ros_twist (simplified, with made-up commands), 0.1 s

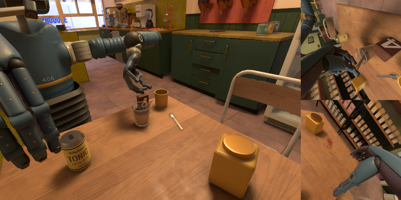R 810 -206 1089, 0 0 -100, 100 0 0, 116, tips 15 -27 139, 23 111 142, 6 111 142, -11 111 137. L 663 204 964, 76 4 -64, 13 97 21, 15, tips 13 -23 145, 23 -60 143, 6 -46 140, -9 -35 60. Camera 1069 -223 1225, -58 66 -48, 76 65 -4

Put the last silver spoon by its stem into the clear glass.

right_twist: {linear: {x: 0.000, y: 0.000, z: 0.000}, angular: {x: 0.00, y: 0.00, z: 0.00}}
right_gripper: {position: 0.116}
right_thumb: {thumb_x: 0.000, thumb_y: 0.000, thumb_z: 0.000}
right_index: {index_x: 0.000, index_y: 0.000, index_z: 0.000}
right_middle: {middle_x: 0.000, middle_y: 0.000, middle_z: 0.000}
right_ring: {ring_x: 0.000, ring_y: 0.000, ring_z: 0.000}
left_twist: {linear: {x: 0.037, y: 0.112, z: 0.122}, angular: {x: 0.15, y: 0.55, z: -0.37}}
left_gripper: {position: 0.015}
left_thumb: {thumb_x: 0.000, thumb_y: 0.000, thumb_z: 0.000}
left_index: {index_x: 0.000, index_y: 0.000, index_z: 0.000}
left_middle: {middle_x: 0.000, middle_y: 0.000, middle_z: 0.000}
left_ring: {ring_x: 0.000, ring_y: 0.000, ring_z: 0.000}
